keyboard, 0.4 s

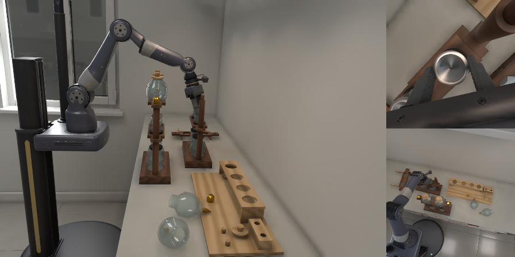R 48 314 1405, 31 94 -15, -42 -1 -91, 51. Base. Camera 1399, 2 28 96, 100 -5 0

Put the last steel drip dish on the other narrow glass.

> f5 x8
